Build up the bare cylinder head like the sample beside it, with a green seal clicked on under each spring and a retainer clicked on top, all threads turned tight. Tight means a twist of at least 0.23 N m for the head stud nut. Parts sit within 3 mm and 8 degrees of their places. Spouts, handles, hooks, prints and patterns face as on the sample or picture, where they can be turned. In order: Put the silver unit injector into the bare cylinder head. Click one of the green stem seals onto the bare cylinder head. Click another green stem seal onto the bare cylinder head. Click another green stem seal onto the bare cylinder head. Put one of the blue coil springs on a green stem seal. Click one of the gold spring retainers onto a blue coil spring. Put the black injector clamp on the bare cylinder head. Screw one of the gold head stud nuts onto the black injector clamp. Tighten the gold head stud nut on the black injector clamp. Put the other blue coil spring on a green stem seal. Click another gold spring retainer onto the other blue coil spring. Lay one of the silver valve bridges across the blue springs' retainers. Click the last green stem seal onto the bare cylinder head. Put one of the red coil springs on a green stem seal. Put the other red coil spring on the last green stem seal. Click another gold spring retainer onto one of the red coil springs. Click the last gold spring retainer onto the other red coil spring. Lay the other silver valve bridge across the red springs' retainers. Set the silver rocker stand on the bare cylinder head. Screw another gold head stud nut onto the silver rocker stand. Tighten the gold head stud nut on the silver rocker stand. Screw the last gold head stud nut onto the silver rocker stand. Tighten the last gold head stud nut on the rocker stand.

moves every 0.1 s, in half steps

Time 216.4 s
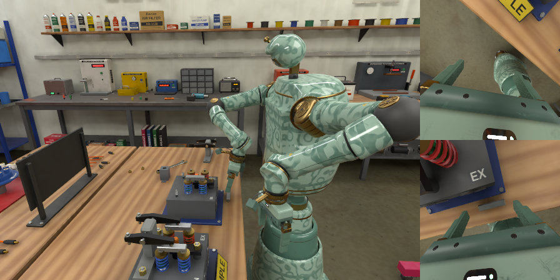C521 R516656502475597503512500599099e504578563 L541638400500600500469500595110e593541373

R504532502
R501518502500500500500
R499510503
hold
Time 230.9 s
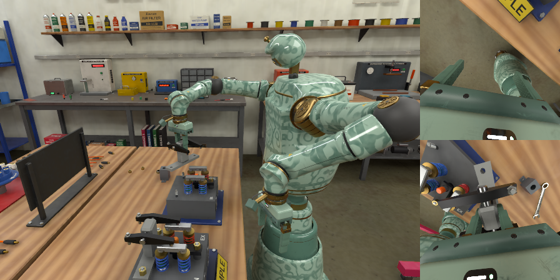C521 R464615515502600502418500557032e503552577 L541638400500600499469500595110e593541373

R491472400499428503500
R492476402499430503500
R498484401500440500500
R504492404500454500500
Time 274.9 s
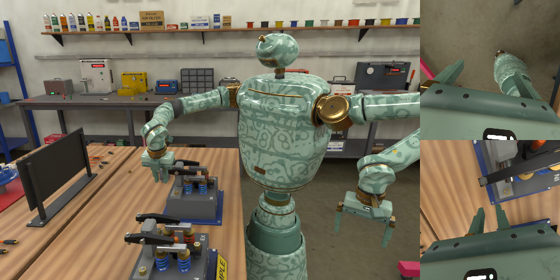C521 R446627465498597522599504489028e454568526 L606638398500600500415500553110e663541412

R409506574498464501500
R417514579500464500500
R422518583500466500500
R424520586500466500500
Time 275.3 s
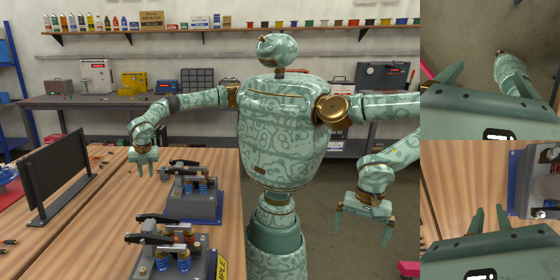C521 R429629481493598521599504515028e450567540 L606638399500600500415500553110e663541412

R426524590500466500503
R429526590501466502500
R431526591501464502500
R433526590500464500500
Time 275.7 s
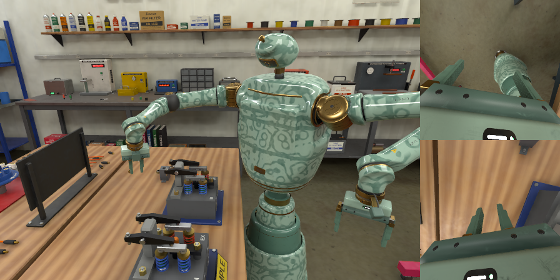C521 R413634500488598519592503539031e449568555 L606638399500600500415500553110e663541412

R436528591502466499500
R437530592503466501500
R440530593501466502503
R442530597501466502500
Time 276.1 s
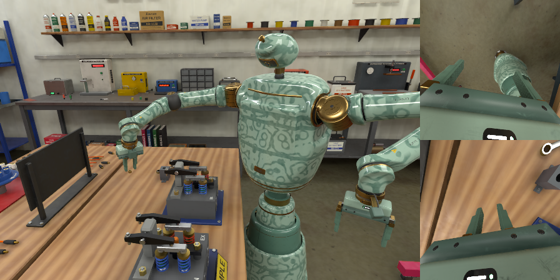C521 R402640517485597517581502558031e451569567 L606638399500600500415500553110e663541412

R445532597500466500500
R446534596500466500500
R449536597501464502500
R454536598501464502500
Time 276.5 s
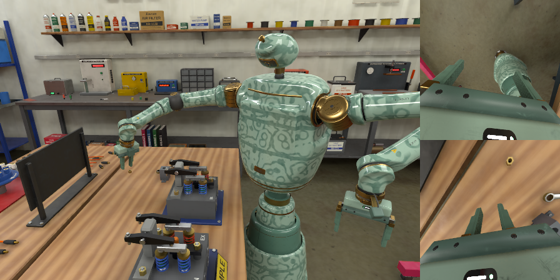C521 R389648540482598513562501579034e453572576 L606638399500600500415500553110e663541412

R461538601501466502503
R468540601501466502500
R476538592501474502500
R488532573501486502500
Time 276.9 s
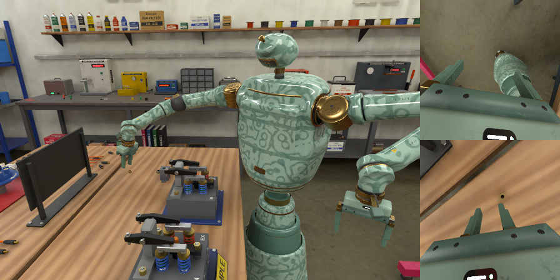C521 R383656560479597509542501591037e456575582 L606638399500600500415500553110e663541412

R497522549
R502514527
R503510512
R502508503
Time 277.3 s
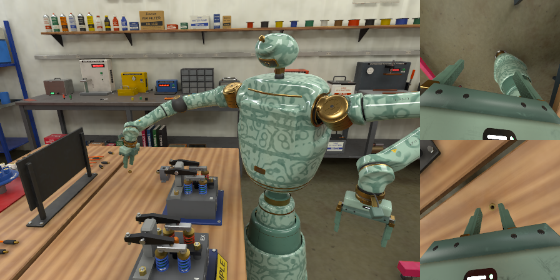C521 R382660567479597509540501591037e457577584 L606638399500600500415500553110e663541412

hold
hold
hold
hold
R503518501502500499493
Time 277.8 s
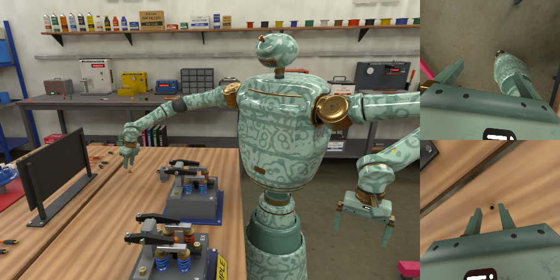C521 R382661567479597509541501591036e457577584 L606638399500600500415500553110e663541412

R505534501501502497489
R505538501
R504530502
hold
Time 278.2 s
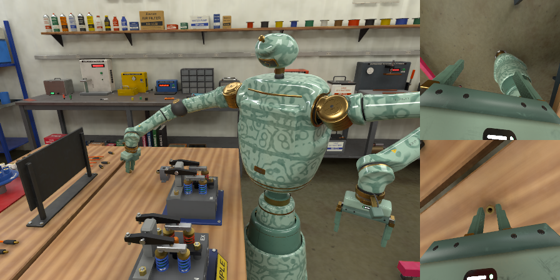C521 R383668568480598509541500591026e457581581 L606638399500600500415500553110e663541412

R501504502
hold
R500500500500500500474
hold
hold
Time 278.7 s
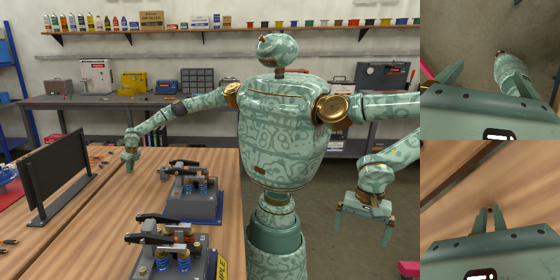C521 R383668568480598509541500591016e457581580 L606638399500600500415500553110e663541412

hold
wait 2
R510484494
R521468485500498500500
R542454469500480500500
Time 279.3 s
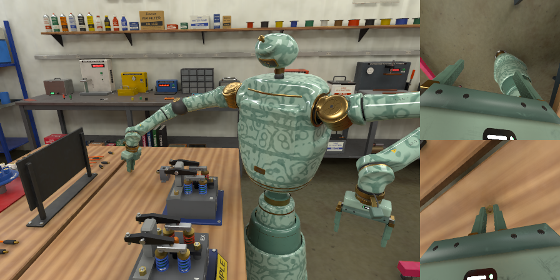C521 R385665566480597509541500591016e457578584 L606638399500600500415500553110e663541412

R565450453500462500500
R579450442500446500500
R585452436502434499500
R588456432501430497500
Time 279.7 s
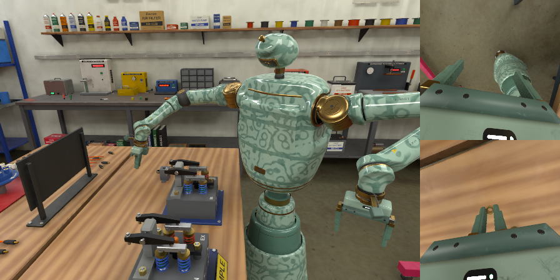C521 R400656555477597502507499600016e462570597 L606638399500600500415500553110e663541412

R589458431499428498500
R589460431499428498500
R591460430501428497500
R591462430501430497500
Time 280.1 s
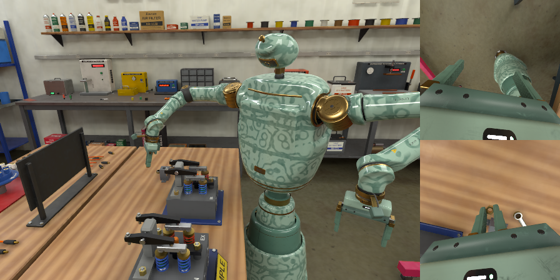C521 R419647541480598491457499590016e466566602 L606638399500600500415500553110e663541412

R591464430500428500500
R594466431500428500500
R595466430499428498500
R594468431501428497500
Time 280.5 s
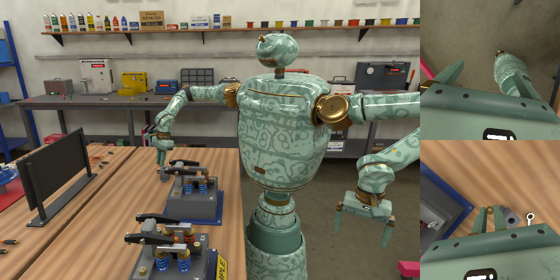C521 R438640526487598483419499558016e466565603 L606638399500600500415500553110e663541412

R594470431501428497500e478500471
R593472429500432500500e471500457
R590474433500440500500
R576482444501460497500
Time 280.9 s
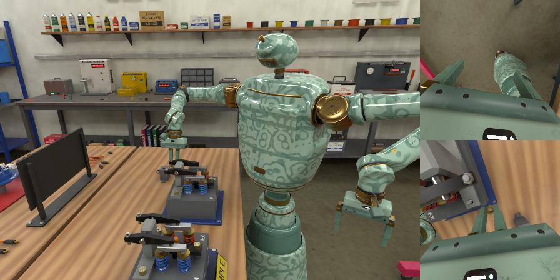C521 R457634512496598479401499515016e461566595 L606638399500600500415500553110e663541412

R557490458
R530502477
R512510493
R502510499
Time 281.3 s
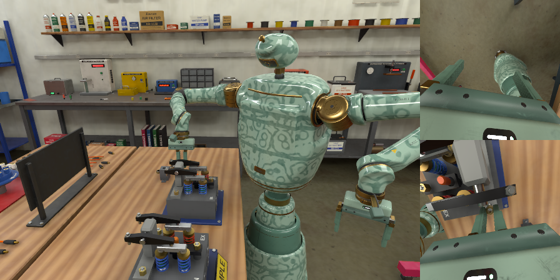C521 R465634506499598479400501507016e458568589 L606638399500600500415500553110e663541412

R500506500
hold
hold
hold
R503506498501500502500
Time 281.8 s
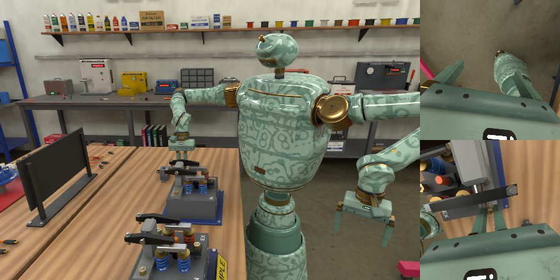C521 R465635506499598479400501507016e458568589 L606638399500600500415500553110e663541412

R506512499503500501500
R506512499
R502506499
R500506500
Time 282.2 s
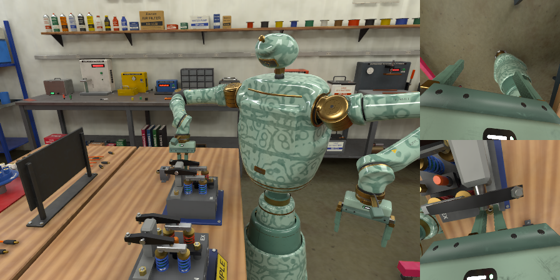C521 R465637506499598481400500507016e457569588 L606638399500600500415500553110e663541412

R501506502
R501508502
R500510500
R500514500
